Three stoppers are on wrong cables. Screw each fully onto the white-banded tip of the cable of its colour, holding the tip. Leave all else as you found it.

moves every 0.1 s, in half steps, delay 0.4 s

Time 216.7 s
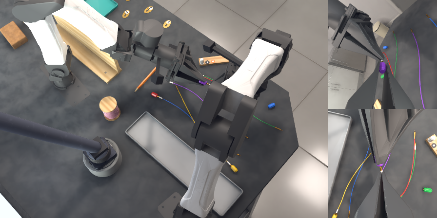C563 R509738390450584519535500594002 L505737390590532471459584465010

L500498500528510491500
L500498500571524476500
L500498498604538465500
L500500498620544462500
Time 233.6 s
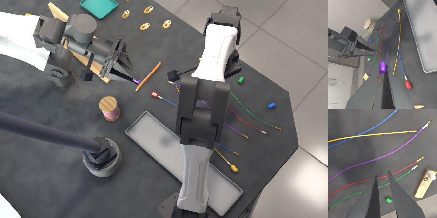C563 R500749396488599509467487594019 L462728388586541470450580467010

R448516535489570521500
R455512530489558519500
R465508524491544514500
R477506513495524510500
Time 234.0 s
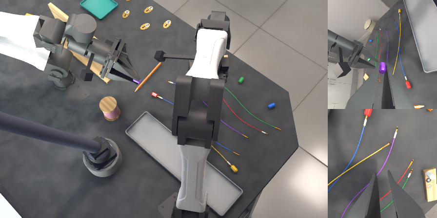C563 R490752403480597512515491598019 L462728388586541470450580467010

hold
R496502502500504502500
hold
hold
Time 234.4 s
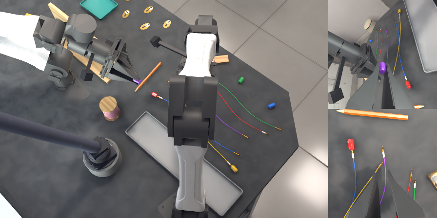C563 R483754407474596513545500589019 L462728388586541470450580467010

R490506506
R481516513500500500497
R475528515
R475534515
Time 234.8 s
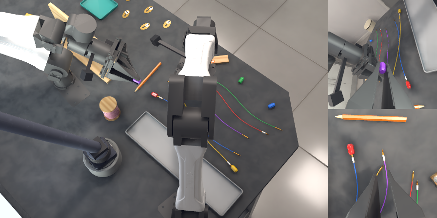C563 R482754407474596513546500589019 L462728388586541470450580467010

R483532513
R490526506
R496516502
hold
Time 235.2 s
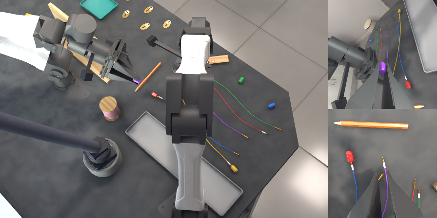C563 R478759410474596513546500589016 L462728388586541470450580467010

hold
hold
R504506502
R506508502
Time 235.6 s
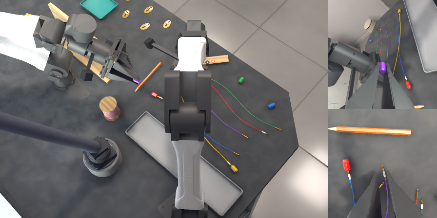C563 R477761410474596513545500589016 L462728388586541470450580467010

R506516502
R504524500
R502522498
hold
hold
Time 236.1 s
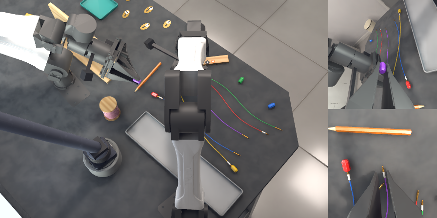C563 R478762411474596513546500589016 L462728388586541470450580467010

R504512500500500498484
R504514500
hold
hold
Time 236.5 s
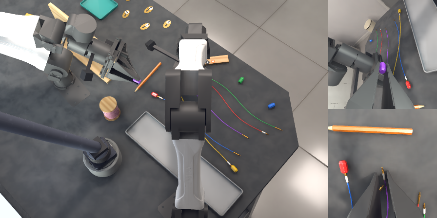C563 R477764410473595513546500589016 L462728388586541470450580467010

hold
R506510494496500496511
R506504494
R508504494
R510504496
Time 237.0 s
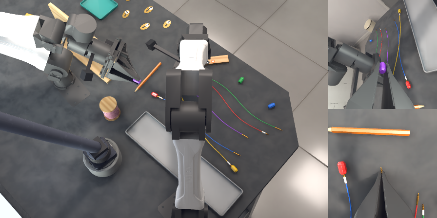C563 R477764411472595515546500589002 L462728388586541470450580467010

R508510498
R506516498
R504516500500500496500
hold
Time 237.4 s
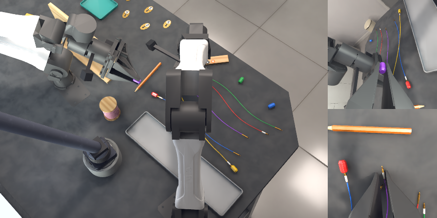C563 R478764410473595514546501589013 L462728388586541470450580467010

R508516500
hold
R508514500498500494487
hold
hold
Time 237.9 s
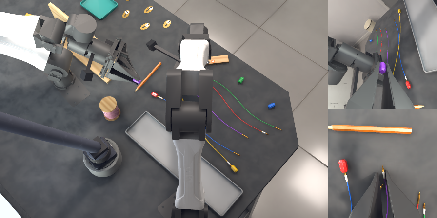C563 R478764410472595514545501589013 L462728388586541470450580467010

hold
hold
hold
hold
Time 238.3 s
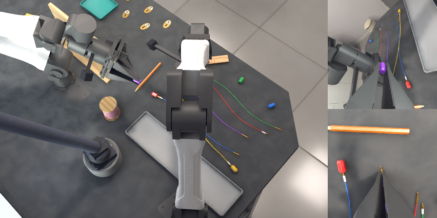C563 R478764411472595515545500589002 L462728388586541470450580467010

hold
R506504494
R508488494
R509466490498498500500
R513444483500496508500 L502504502
R522426469505490520500 L514506505
R534416452510488532500 L529506511
R539410442516486541500 L545506518
